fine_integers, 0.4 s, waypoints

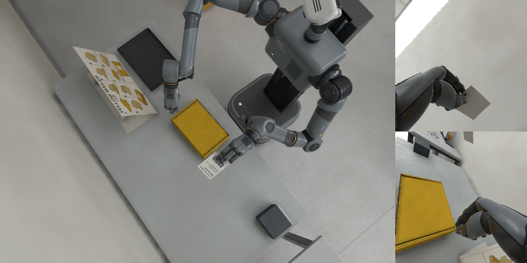R 626 -164 167, 0 1 -100, 66 75 0, 0, tips 17 43 124, 24 54 125, 6 52 124, -13 41 61. L 628 176 366, 88 6 -47, -47 -9 -88, 0, tips 17 -40 124, 24 -55 124, 6 -52 125, -13 -41 61. Base. Camera 792 248 1511, -13 -18 -97, -81 58 0
62626,-16406,16716,-11144,-29317,-102,0,1665,4288,12352,2411,5406,12483,560,5234,12433,-1333,4140,6084,62751,17606,36577,-16502,14639,-9312,0,1703,-3995,12352,2418,-5460,12400,560,-5184,12473,-1332,-4117,6058,0,0,0

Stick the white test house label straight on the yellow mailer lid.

62617,-16389,16736,-11143,-29317,-108,15,1744,4662,12228,2409,5094,12408,560,5137,12394,-1332,4142,6074,61772,8849,32249,-16628,14514,-9383,46,1778,-4516,12235,2410,-5308,12398,560,-4877,12323,-1319,-4127,6060,0,1,1
